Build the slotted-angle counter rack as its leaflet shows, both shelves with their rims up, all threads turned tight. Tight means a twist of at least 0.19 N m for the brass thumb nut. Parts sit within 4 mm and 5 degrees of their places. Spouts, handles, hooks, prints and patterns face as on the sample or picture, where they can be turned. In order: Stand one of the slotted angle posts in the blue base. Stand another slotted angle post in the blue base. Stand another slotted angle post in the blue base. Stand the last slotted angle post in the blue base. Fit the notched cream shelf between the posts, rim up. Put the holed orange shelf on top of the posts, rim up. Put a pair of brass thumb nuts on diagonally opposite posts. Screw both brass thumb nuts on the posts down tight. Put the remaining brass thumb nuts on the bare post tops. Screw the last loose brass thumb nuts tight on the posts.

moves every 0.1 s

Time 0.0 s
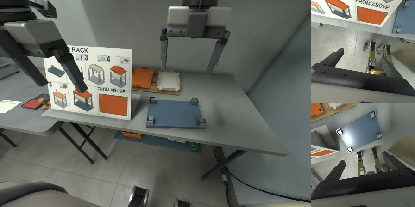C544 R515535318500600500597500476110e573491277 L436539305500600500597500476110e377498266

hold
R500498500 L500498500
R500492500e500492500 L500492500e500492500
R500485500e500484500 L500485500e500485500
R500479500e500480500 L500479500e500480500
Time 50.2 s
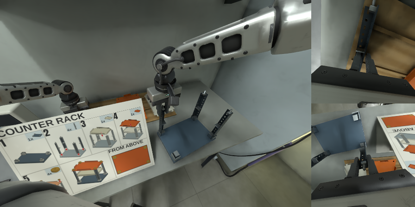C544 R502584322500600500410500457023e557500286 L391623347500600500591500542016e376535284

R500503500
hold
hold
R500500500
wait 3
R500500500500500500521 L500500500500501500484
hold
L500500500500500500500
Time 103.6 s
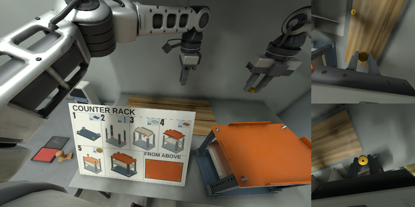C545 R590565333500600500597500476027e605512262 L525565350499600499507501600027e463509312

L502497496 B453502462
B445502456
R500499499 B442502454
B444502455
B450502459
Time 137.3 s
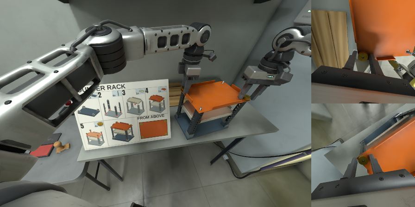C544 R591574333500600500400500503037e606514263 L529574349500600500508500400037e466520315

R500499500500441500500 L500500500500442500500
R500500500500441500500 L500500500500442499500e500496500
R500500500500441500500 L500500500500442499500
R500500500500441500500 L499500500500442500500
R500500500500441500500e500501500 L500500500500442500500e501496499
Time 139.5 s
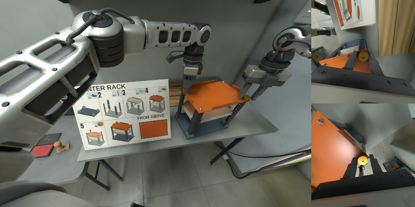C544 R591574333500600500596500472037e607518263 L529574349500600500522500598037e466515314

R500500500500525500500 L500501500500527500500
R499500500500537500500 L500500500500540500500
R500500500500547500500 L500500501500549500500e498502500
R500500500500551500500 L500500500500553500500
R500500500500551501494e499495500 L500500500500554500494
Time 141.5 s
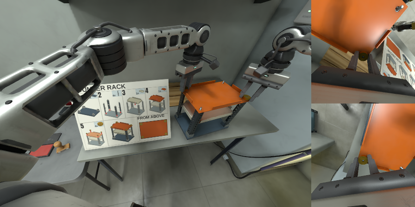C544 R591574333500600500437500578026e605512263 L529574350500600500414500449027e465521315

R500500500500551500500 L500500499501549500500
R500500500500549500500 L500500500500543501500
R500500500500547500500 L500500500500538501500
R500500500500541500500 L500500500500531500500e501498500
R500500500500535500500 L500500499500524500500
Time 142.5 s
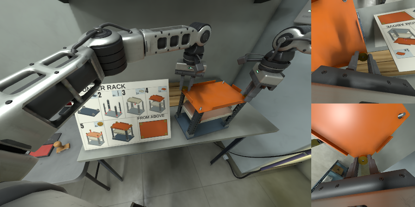C544 R591574333500600500540500592026e604509263 L529574349500600500403500524026e465522315

L500500500500503500490
L500500500500506500500
L500500500500509500500
R500500500500500500500 L500500500500499500500
hold
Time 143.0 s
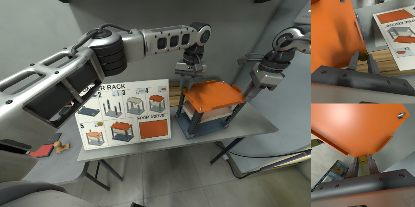C544 R591574333500600500540500592026e604509263 L529574349500600500403500526026e465522315

hold
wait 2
R500500500500500500515 L500500500500499500516
hold
L500500500500500500500
hold
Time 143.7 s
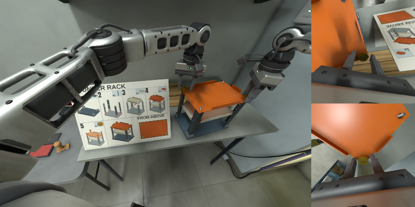C544 R591574333500600500540500592041e604509263 L529574349500600500403500525042e465522315

hold
hold
R500495500500500500505 L500495500500500500504
R500489500500499500500 L499490501500499500500
R499484500500493500500 L493485505500496500500
R499482499500485500500 L485484511500491500500
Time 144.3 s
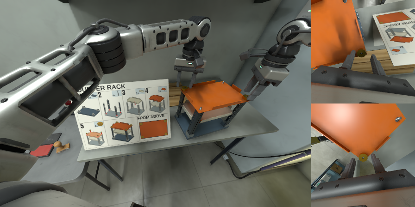C544 R591570333500600500536500593046e604508262 L528570350500600500403500523046e465520315

R499484499500473500500 L474490520500484500500
R499488498500462500500 L464498527500477500500
R499493498500455500500 L457503532500472500500e476500506
R499497498500451500500 L454506533500468500500e476501505
R500498499500450500500 L454508531500464500500e477502504
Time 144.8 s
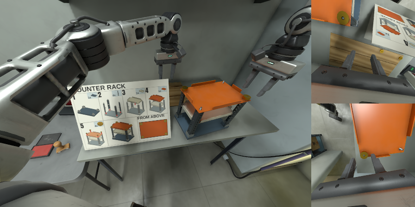C544 R590564332500600500457500590046e605508261 L506569367500600500404500471046e454519318

R501498499500450499500 L454509528500460500500
R501499500500450499500 L455510524500456500500
R501499500500450500500 L458511519500452500500
R502500500500450500500e501502500 L464510513500450500500
R502500501500450500500 L469510507500449500500
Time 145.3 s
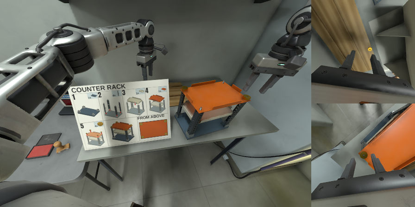C544 R591563332500600500402500517046e606510261 L483574378500600500462500407046e441522320

R502500501500450500500 L475511500500449500500e475501499
R501501501500450500500 L480511496500449500500e476499498
R501501502500450500500 L485510492500448500500
R501502502500450500500 L489510489500448500500
R500501502500450500500 L492510487500448500500
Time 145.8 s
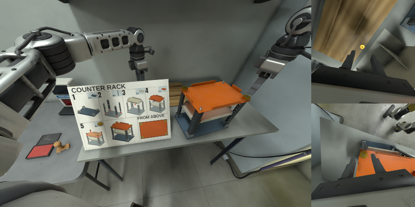C544 R592564333500600500429500430046e606512262 L474580374500600500556500417046e428524319

R499501502500450500500 L494509486500448500500e484498497
R498502503500450500500 L496508487500448500500
R497502503500450500500e498500502 L498508489500448500500
R496501504500453500500 L498508492499448499500
R496501503500459500500 L497507495499449499500
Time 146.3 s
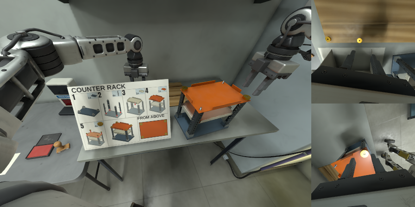C544 R590564334500600500512500401046e605514264 L472585368500600500600500500046e421524317

R497501502500470500500 L497506499500452500500
R498501501500481500500 L498506501500457500500e500499500
R499500501500491500500 L498504502500468500500e501498500
L498501502500480500500e501498500
L499501502500491500500
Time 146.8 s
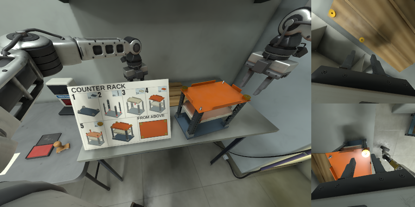C544 R589565335500600500536500407046e604514265 L471587369500600500582500557046e421523317

L500500501
L500500500500500500500
hold
hold
B501500505
B503500514
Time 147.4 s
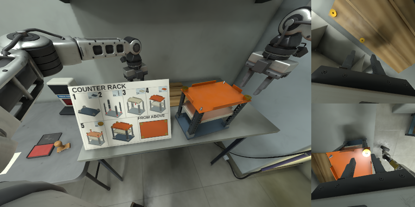C544 R589564335500600500535500406046e604514264 L471587369500600500582500558046e421523318

B506500524
B509500534
R499501501 L499500500 B511500543
R499501501500499500500 L499500500 B512501550
B514501557
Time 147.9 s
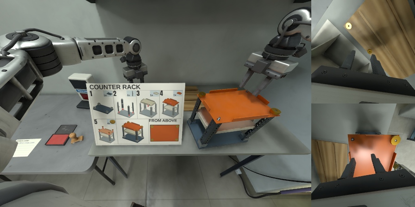C544 R589565335500600500536500407046e605515262 L470587369500600500582500558046e423523318

R499499500 L499500500 B516501564
R499500501 B517501570
B518501574
L499500500 B519501577
L499500500500499500500 B519502579
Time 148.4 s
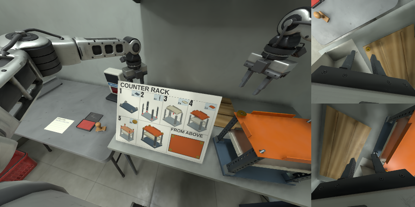C544 R589565335500600500536500407046e604515265 L470587369500600500582500558046e420523317

B519502580
B519501579
B519501576
B518501573
B517501569
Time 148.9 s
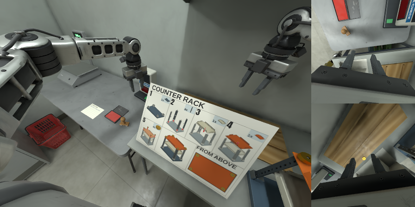C544 R589565335500600500536500407046e605515261 L470587369500600500581500558046e423523318

L500500500 B515501563
B514501557
B512501549
L501500500 B510501541
R501500499 B508500532
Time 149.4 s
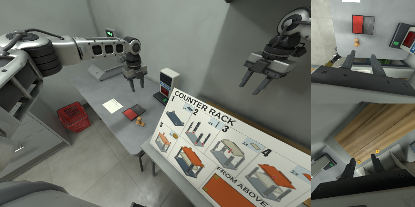C544 R589565335500600500536500407046e605515263 L470587369500600500581500558046e422523318

B506500523
L501500499500501500500 B503500513
R501499499 L502500500
hold
hold
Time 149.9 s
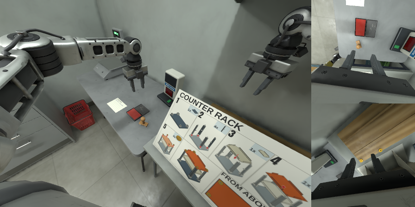C544 R589564335500600500536500407046e604514265 L471587369500600500582500558046e421524317

hold
L499500500
hold
hold
hold
R496505500
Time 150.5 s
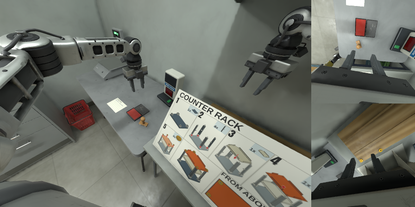C544 R589564335500600500536500407046e605514265 L471587369500600500582500558046e421524317

R491512500
R483522499
R476530499
R471536499500501500500
R469539499
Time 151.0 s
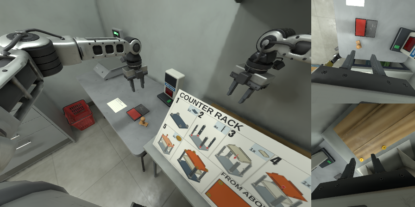C544 R581575335500600500536500407046e604519267 L471587369500600500582500558046e421524317

R468541499
R467541499
R467540499500501500500
R468539499
R471537499e485515514
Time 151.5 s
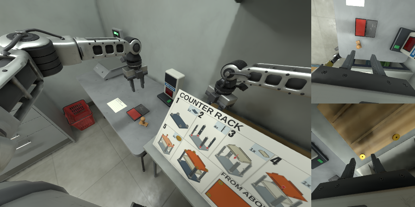C544 R561600334500600499535499406046e598529275 L471587369500600500582500558046e421524317

R474533499e486511512
R481524499501501500500e489509509
R488515500
R495506500
R499501500
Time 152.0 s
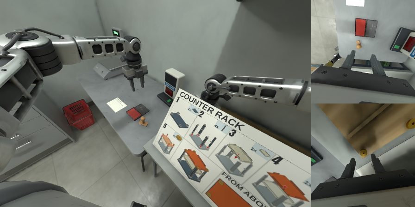C544 R552611334500600500534500406046e592532279 L471586369500600500582500558046e421523317

hold
R500500500
R500501500
R500505500
R500511499
R500518499
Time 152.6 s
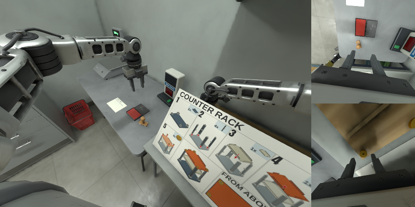C544 R552613334500600500534500406046e592534279 L471586369500600500582500558046e421523317

R500523499
R500523499
R500519500
R500512500
R500507500
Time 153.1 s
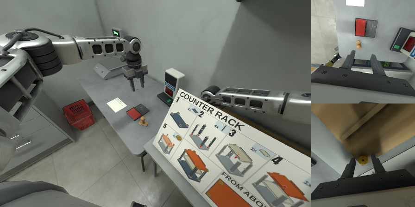C544 R552624333500600500534500406046e590539280 L471586369500600500582500558046e421523317

hold
hold
hold
R500500500500500500475
hold
hold
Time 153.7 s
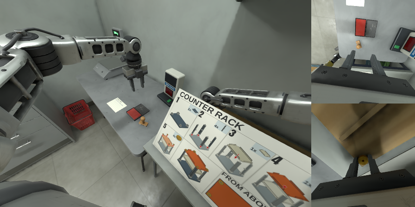C544 R552624333500600500534500406026e590540280 L471586369500600500582500558046e421523317

hold
hold
R500500500500500500493
R500500500500500500504
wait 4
R500495500 L499504498
R501489500500499500500 L498509495
R503478502500497500500 L496515493
R506469504500494500500 L495517492
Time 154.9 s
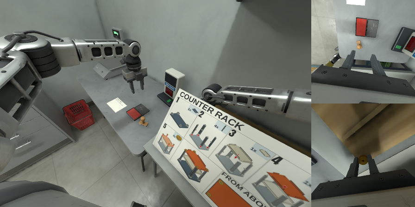C544 R553619334500600500536500407026e592537279 L470590367500600500582500558046e419525317

R511461508500488500500 L497515492
R516457511499482500500 L498511495
R521455514499479500500 L499506497
R523454515500477500500
R524453515500476500500 L500500500
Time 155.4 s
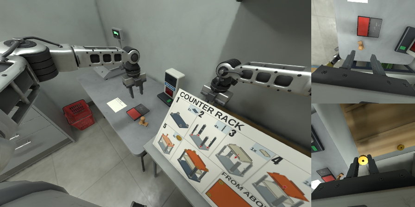C544 R562596340500600500565500424026e595527277 L469595365500600500582500558046e417527316

R523453515500475500500
R523454516500475500500
R523455515500475500500
R521457514500477499500
R518462513500480499500e487483505
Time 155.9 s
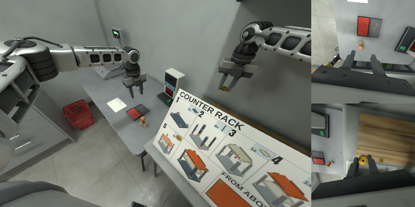C544 R574570348500600500592500460026e592518278 L469595365500600500582500558046e417527316

R514472509500485500500
R509483506500490500500
R504493503
hold
hold
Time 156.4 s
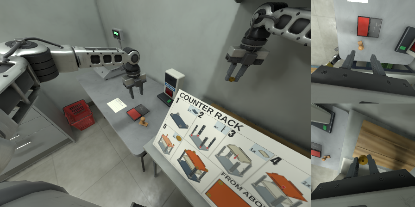C544 R579563351500600500597500475026e588515280 L469596365500600500582500558046e417527316

hold
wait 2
B500500498
B500500492
B499500482
B498500473
